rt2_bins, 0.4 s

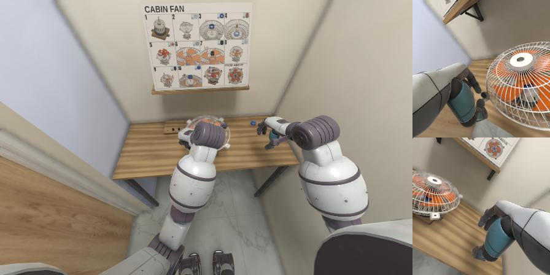R 510 -314 229, 12 -1 -99, 99 1 12, 58, tips 22 19 153, 34 97 155, 9 97 155. L 527 35 174, 4 4 -100, -71 -71 -5, 7, tips 24 -38 133, 26 -78 136, 8 -54 92. Base. Head -5 51. Camera 141 -7 732, 62 -6 -78, -9 -100 0

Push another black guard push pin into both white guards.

0 128 128 128 128 128 128 131 128 128 128 128 128 128 128 128 128 137 138 132 127 128 119 231 129 130 129 128 125 128 128 128 128 128 128 128 128 128
